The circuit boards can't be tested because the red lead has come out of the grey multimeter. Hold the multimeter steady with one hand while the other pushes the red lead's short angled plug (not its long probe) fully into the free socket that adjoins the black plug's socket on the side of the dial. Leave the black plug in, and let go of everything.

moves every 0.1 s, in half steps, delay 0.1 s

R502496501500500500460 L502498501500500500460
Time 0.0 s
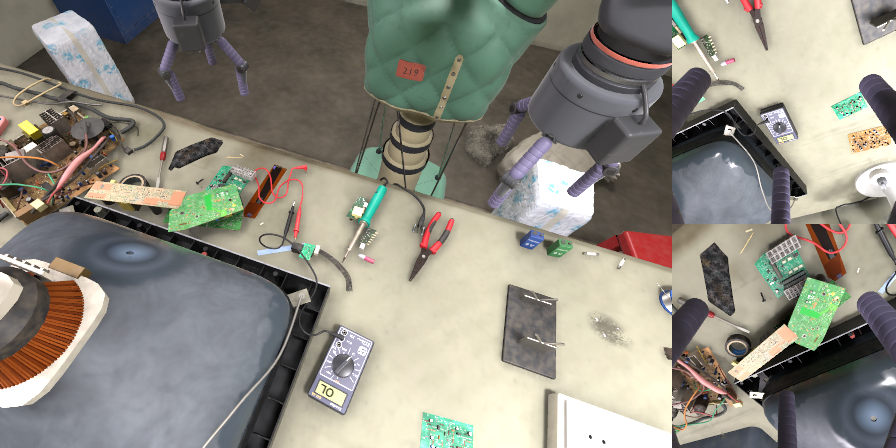C559 R453593372500600500595500468102e476482441 L559577315500600500595500468102e607483382

R504498502499498502460 L500500500501498503460
R507502503501494503460 L497504497502494505460
R515508506501488507500 L492512493505486509500
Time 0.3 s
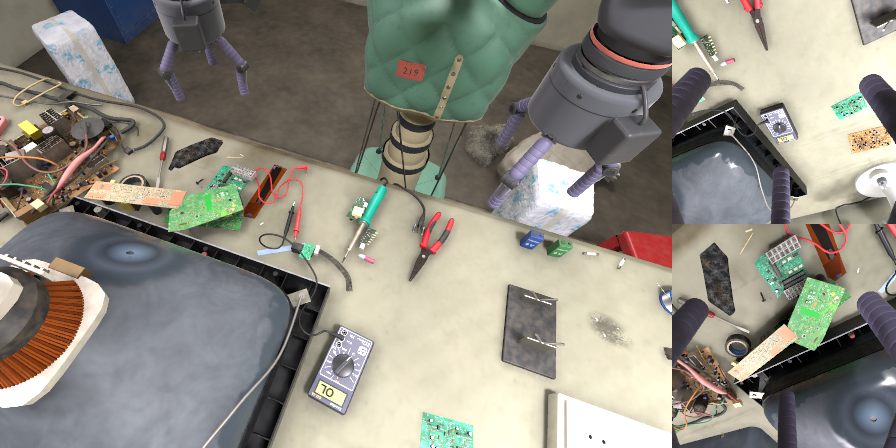C559 R453594372500600500595500468101e477482441 L559577315500600501595501468102e607484381

R523512507503482510460 L488522487509478515460
R531518508504474512460 L482532482513472521460
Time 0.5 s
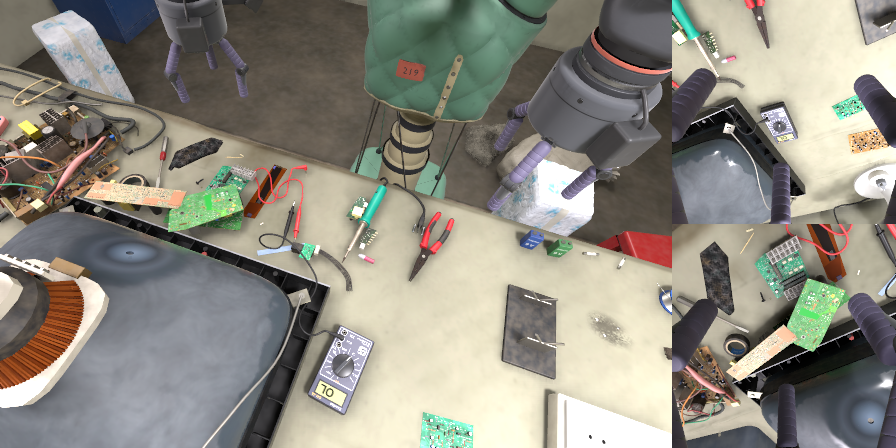C559 R454594373498600501596502472076e477482440 L558579314497600502596503472082e607485380

R539524510507468516460 L479538478516468524460
R541528510506464517476 L476540475517464526460
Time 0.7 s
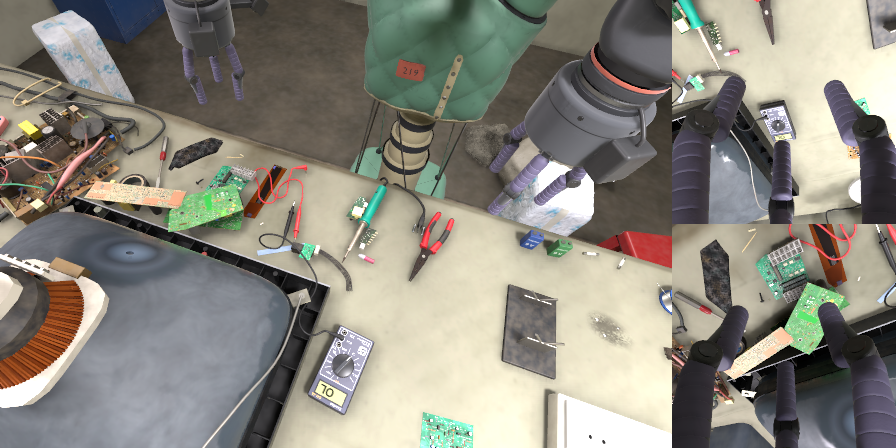C559 R456596373495600501598506479041e479482440 L557581312491599505598510480045e607488377

R543530511507462520500 L474542474517462526463
R543530511505460519500 L474542474517460528500
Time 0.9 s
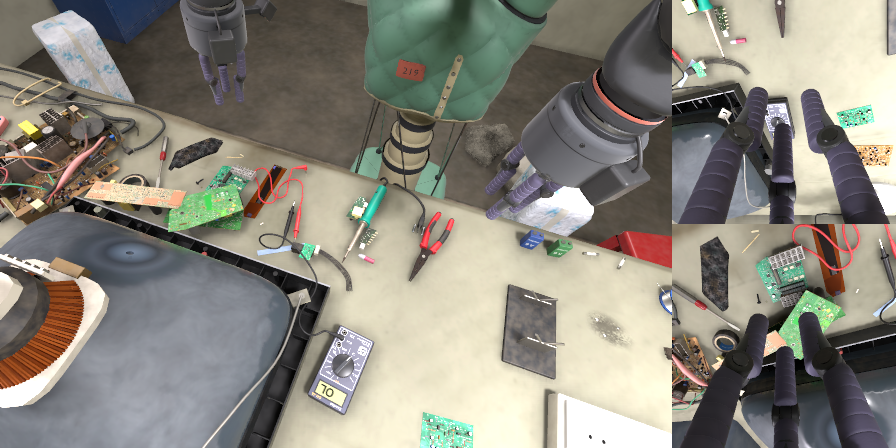C559 R460599374489599503599511489022e480482438 L555585310484598509598517491008e607492374

R545530512507460520500 L474542474517462528500
R543530511505460519500 L475542472518462529500
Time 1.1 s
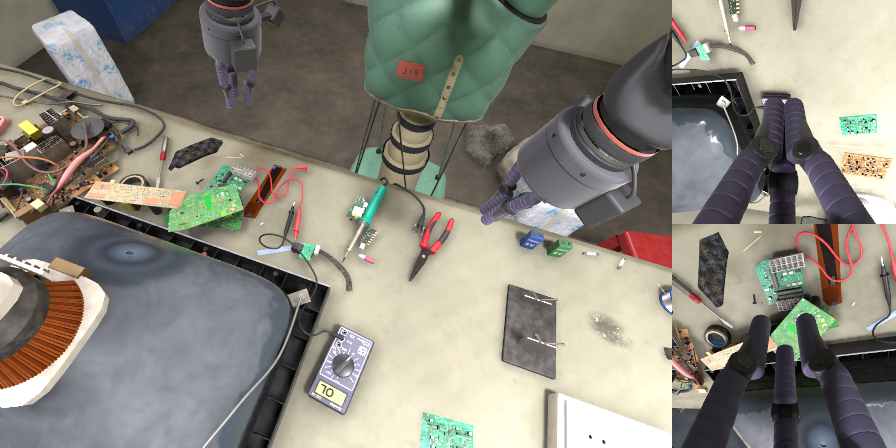C559 R463602375483599503599517500022e482482437 L552589308475596512597525503002e607496371

R545530512507460520500 L473542472518462529500
R543530511507460520500 L473542472518462529500
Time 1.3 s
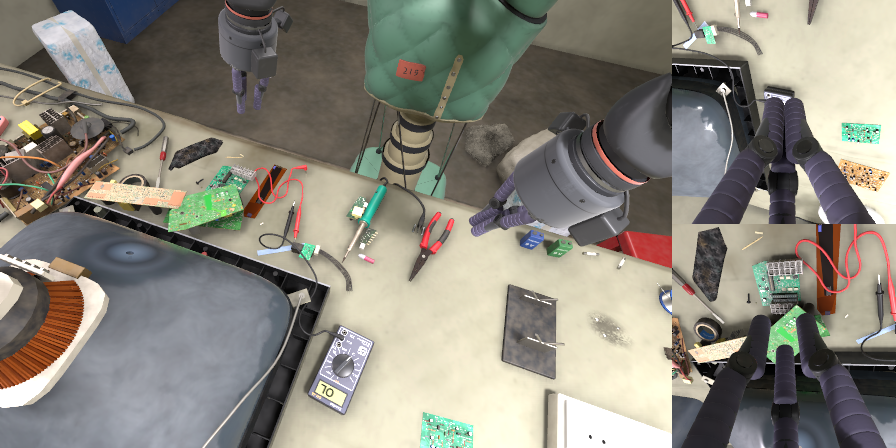C559 R466604376478597502597522512022e484482436 L550592306466593514594532514002e608501368

R544530509507462520500 L472542473517460528500
R544530509505462519500 L473540472517460526500
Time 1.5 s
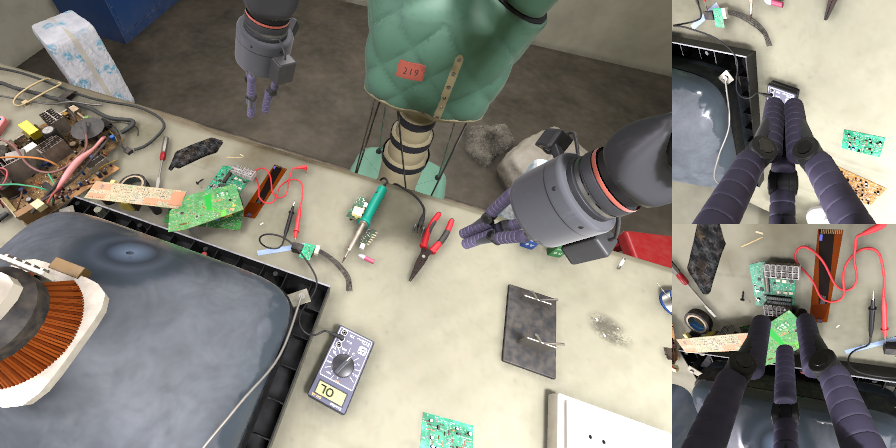C559 R470607376472596501593527523022e486483434 L548596303457589514589538526002e608505366

R543530511505462519500 L474542474517462526500
R543530511505460519500 L473540472517462526500
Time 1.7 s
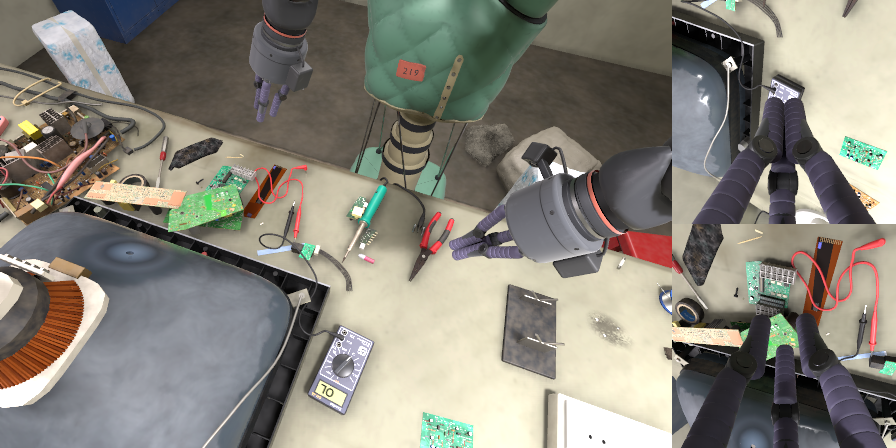C559 R473610377466594500589532533022e488484432 L545600301449585513582543538002e609509364

R543530511505460519500 L475540472517462528500
R544530509505462519500 L473540472517460528500
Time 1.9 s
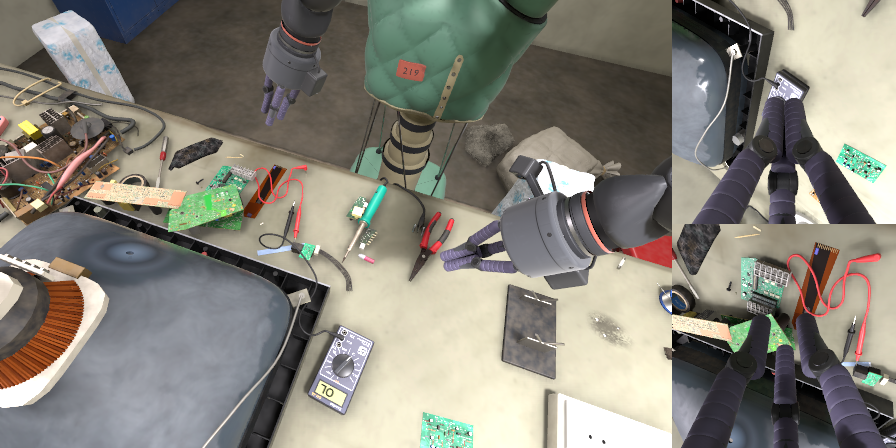C559 R477612378462592497583536544022e490486430 L543603298442581512574546548002e609513362

R544530509505462519500 L475540470517460528500
R543530511507462520500 L475542472517460526500
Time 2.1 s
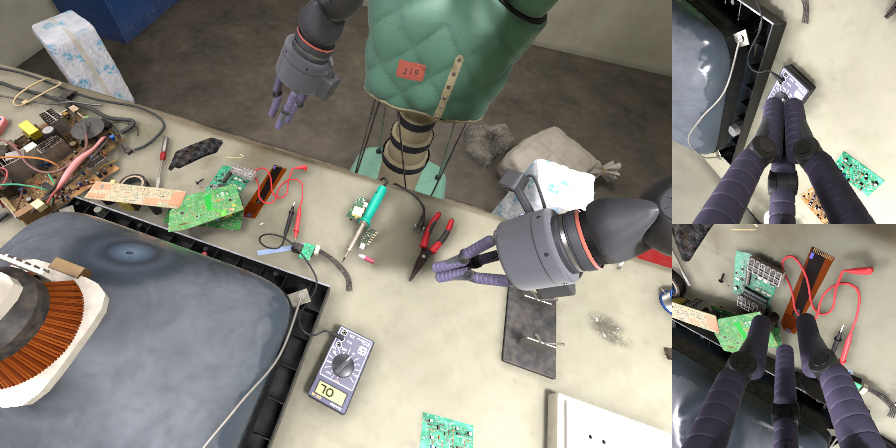C559 R480615378457590494575539553022e492488428 L541607296435575509565549558002e610517360

R544530509507460520500 L473542472517462526500
R543530511507460520500 L473540470517462528500
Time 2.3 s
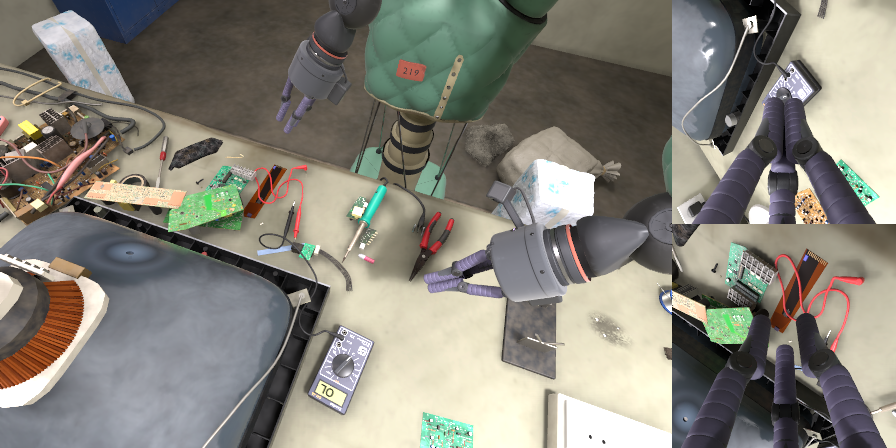C559 R484618379453588491567542561022e495490425 L539610293429570505554550568002e610522359

R544530509506460517500 L473540472517462528500
R541532510506462517500 L475540470517460528500
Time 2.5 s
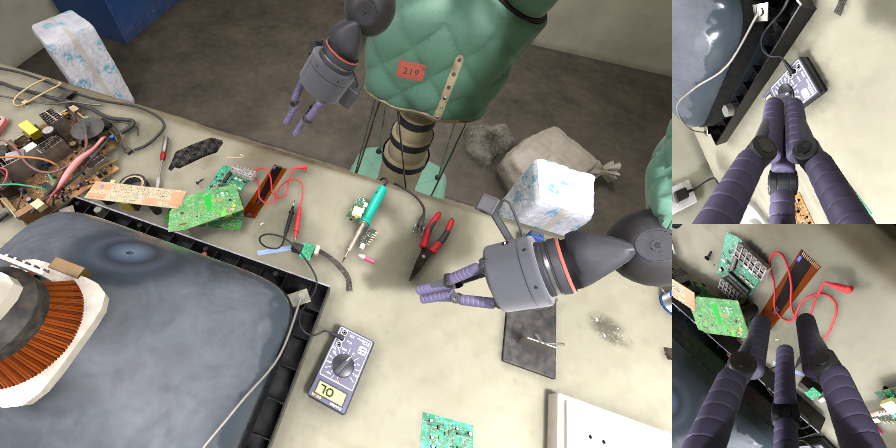C559 R487620380449585487557544569022e498492423 L536614291423564501543550575002e610527358

R539534510506464517500 L475542472517460526500
R532544507505470515500 L475546472515464526500
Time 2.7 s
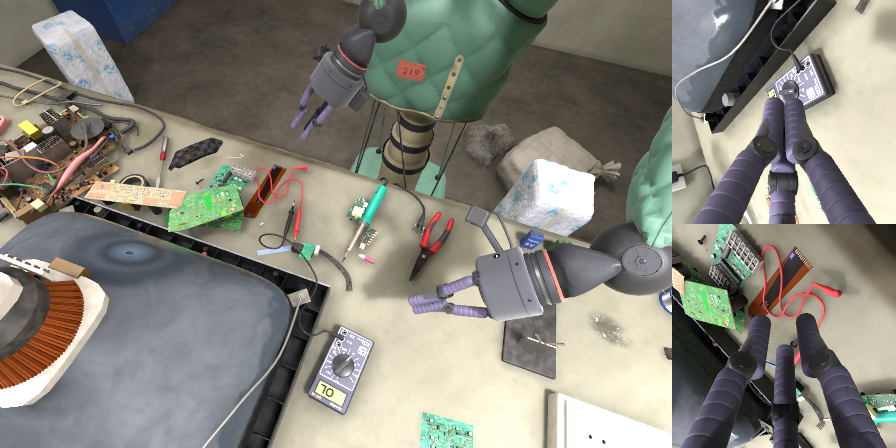C559 R491623380447583483547546576022e500495420 L534618288419558495530549582002e610531357

R523552503504476512500 L472550473514468523500
R512560503503482510500 L472560480510476517500
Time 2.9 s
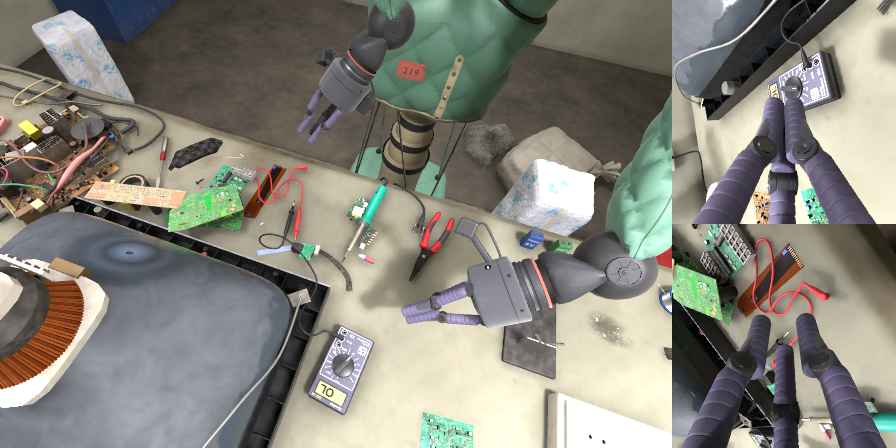C559 R493627381445581480538546580022e502499417 L532621285415552489518547586002e609537356

R502562501 L473566487506482511500
R496556500 L476562495504490506500
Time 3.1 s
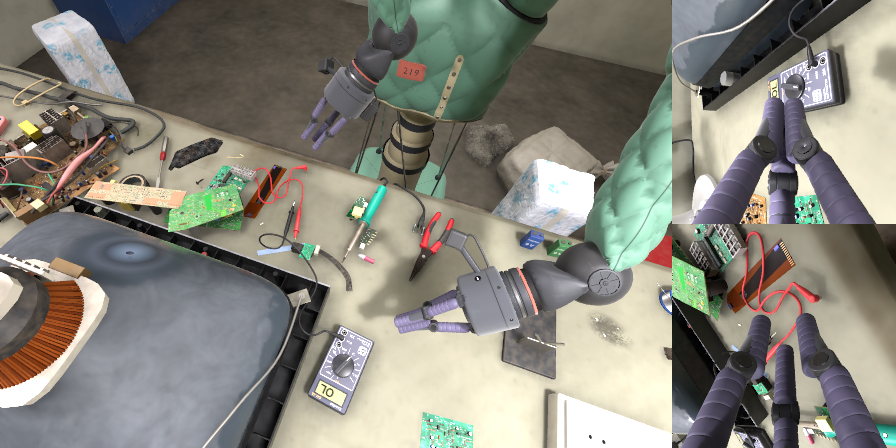C559 R494632380443579478533546582022e503504414 L530627283414549485510545589002e608543356

R494544500 L481550499
R496526500 L487530501
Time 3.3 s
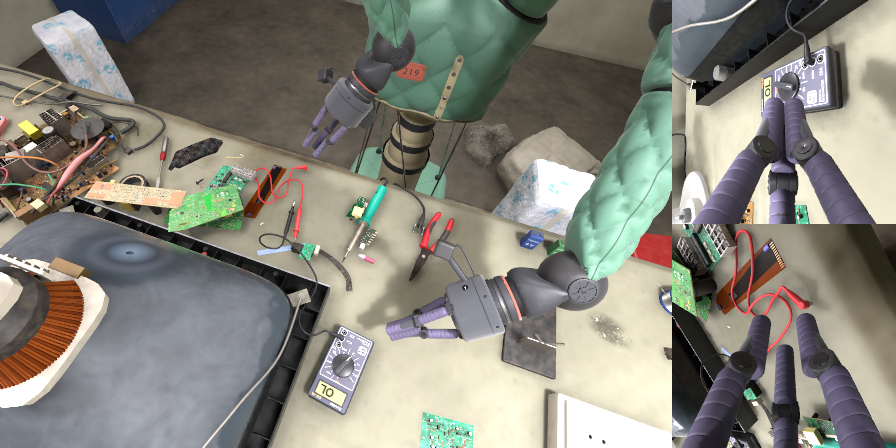C559 R494637380443579477531547583022e502508412 L528632283414547483507544590002e606548356

R499512502 L493514501
hold
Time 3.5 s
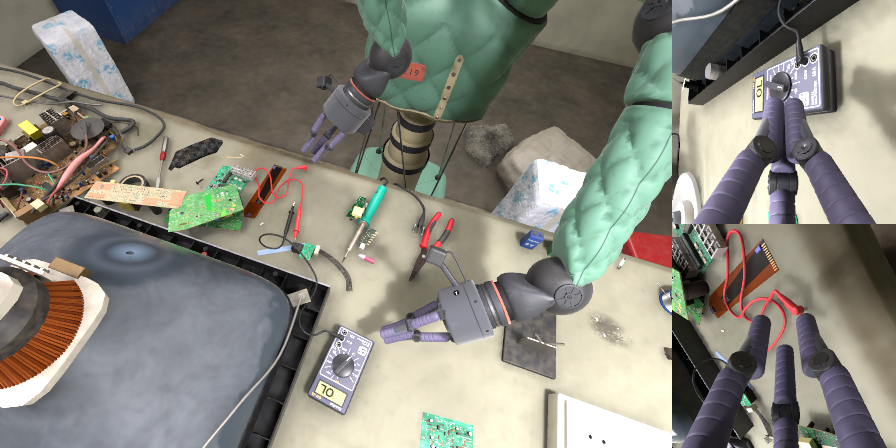C559 R493639380443579477531547583022e502510412 L527635282413547483506544590002e605550356

hold
hold
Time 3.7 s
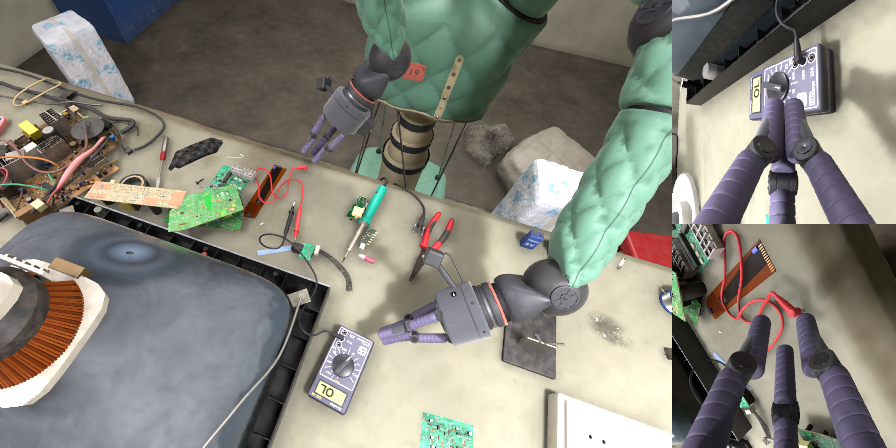C559 R494640380443579477531547583022e502510412 L527635282414547483506544590002e605550356

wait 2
R499494502 L500494504
R498494504 L500492504
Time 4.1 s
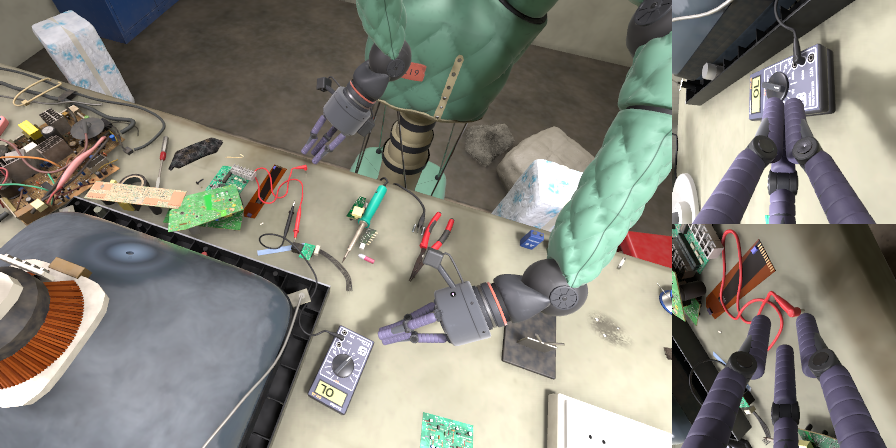C559 R494640380443579477531547583022e502510412 L527635282414547483506544590002e605550356

hold
L500494504
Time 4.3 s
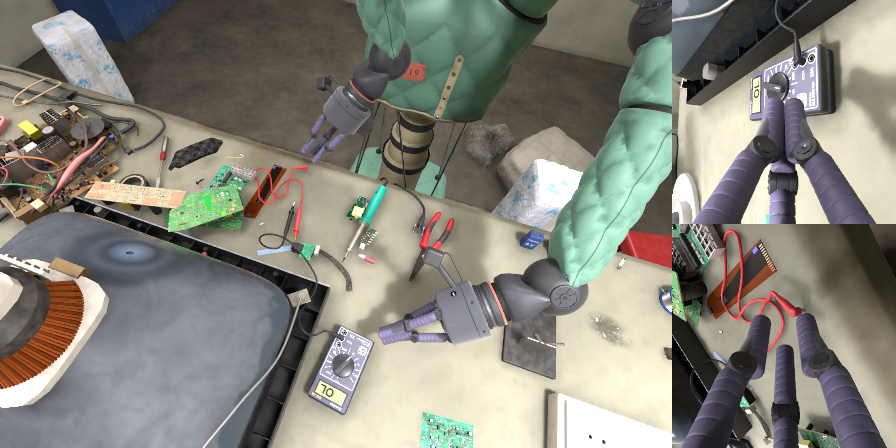C559 R493639380443579477531547583022e502510412 L527635283414547483506544590002e605550356

hold
hold
hold
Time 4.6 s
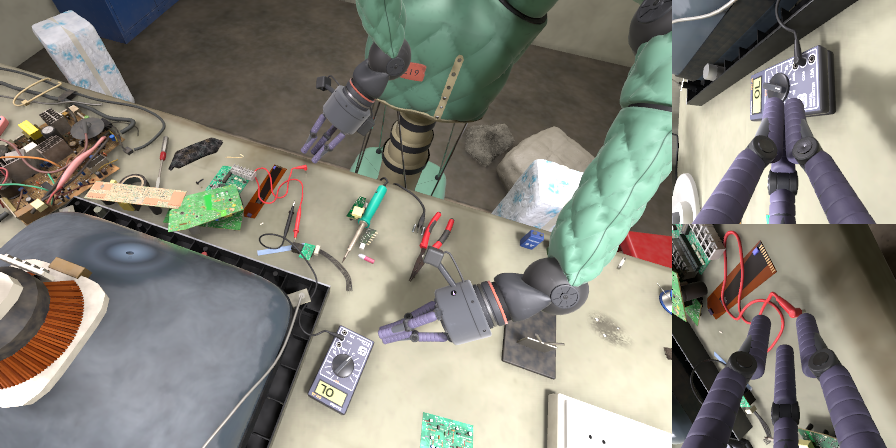C559 R493639380443579477531547583022e502510412 L527635283414547483506544590002e605549356

R496504500 L495502502
R490510498498500499500 L489510500
R480522496 L481524499497500501500
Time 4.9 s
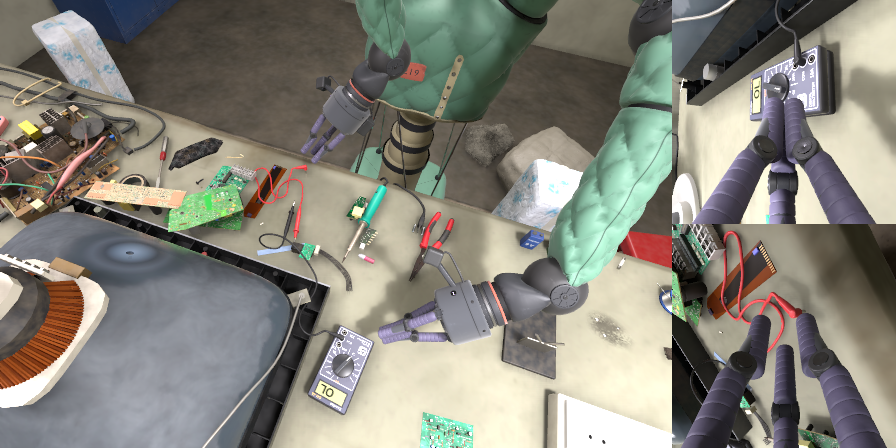C559 R493640380443579477531547583022e501510412 L526636283414547483506544590002e605550356

R474530494496500500500 L476532496
R472532495 L476534496
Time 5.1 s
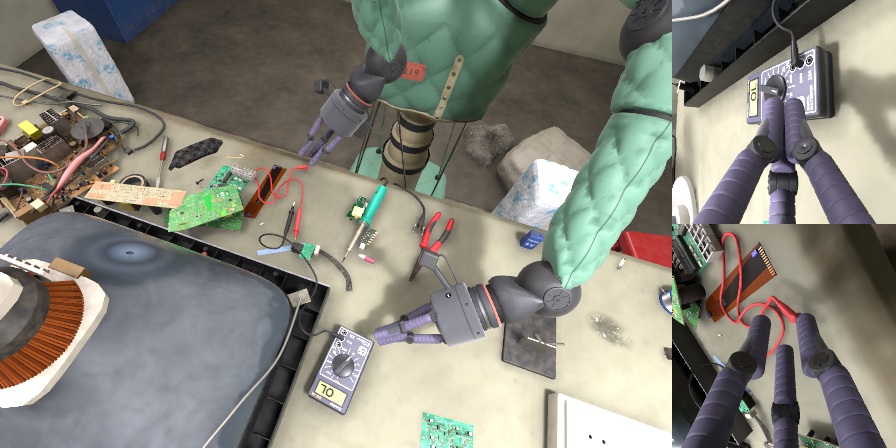C559 R491643380443579476532547582022e499513412 L524638282413547483506544590002e603554356

R476528495 L478532495
R482520497 L487526499
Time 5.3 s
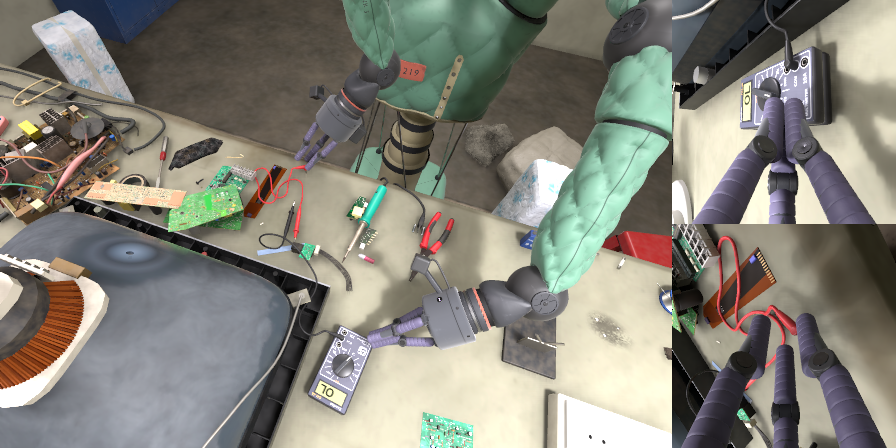C559 R489645379443579476531548582022e497516411 L522641282413547483506544589002e601558356

R488512497 L493520501
L498514504
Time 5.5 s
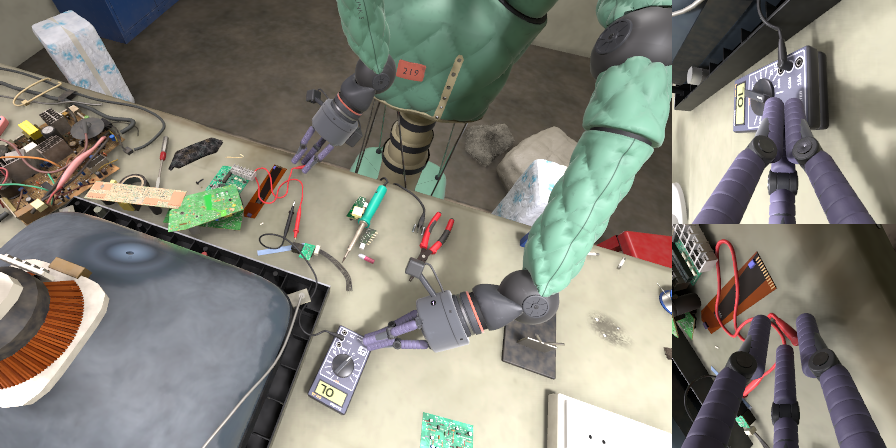C559 R487647378443578476531548582022e496517411 L522644281413547483506545589002e600561357

R500500500500498500478 L500512504
R500498500 L502514505
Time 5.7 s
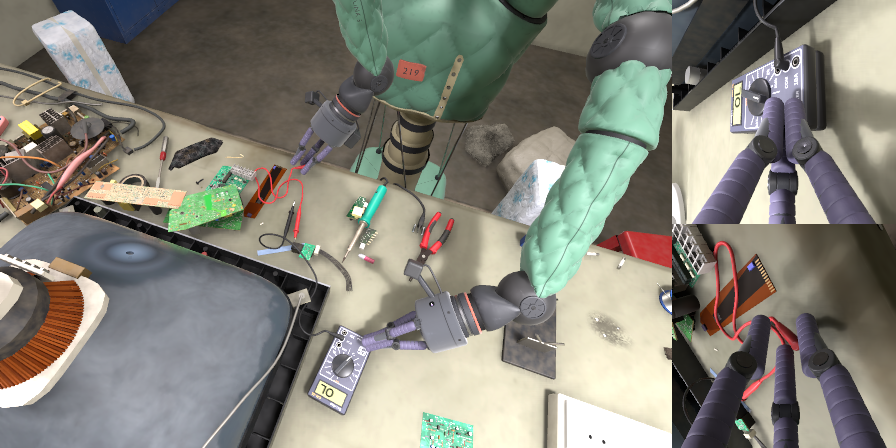C559 R487647379443578475531548582022e496518411 L522644281413546482506545589002e600562357

L502516505
hold
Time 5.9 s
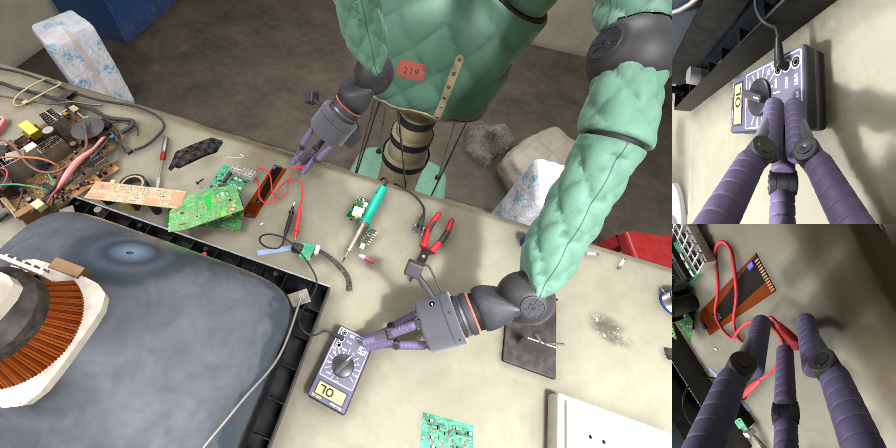C559 R487647379443578475531548582019e496518411 L522644281413546482506545589002e600563357

R500498500
hold
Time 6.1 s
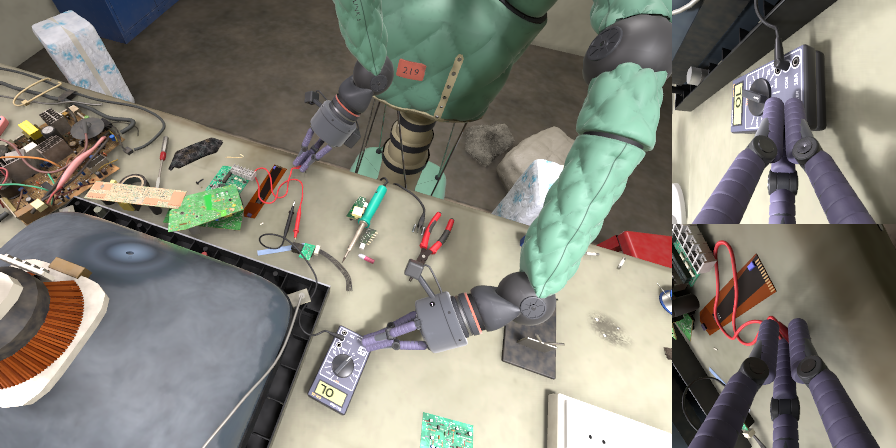C559 R487647378443578475531548582008e496518411 L522644281413545482506545589002e600563357

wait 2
R500496500
R502482496
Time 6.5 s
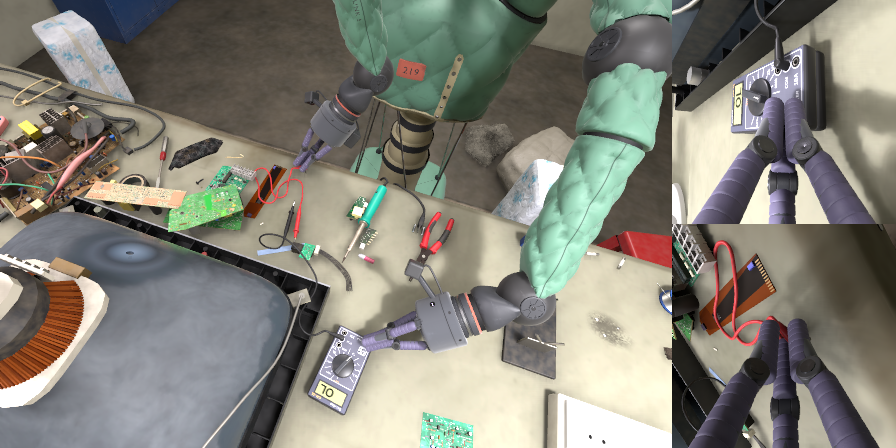C559 R487647378443579475531548582008e496518411 L522644281413545483506545589002e600563357

R503468493
R503456486
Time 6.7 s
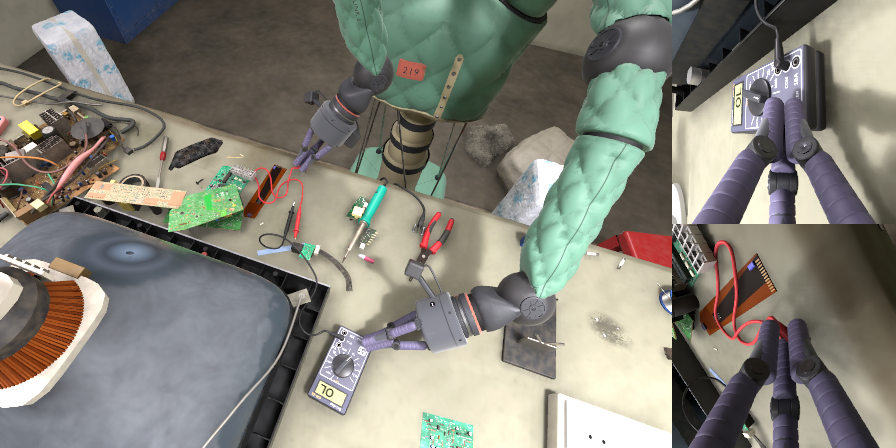C559 R487646378443578475531548582008e496516411 L522644281412545483506545589002e600563357

R503456486
R502466490
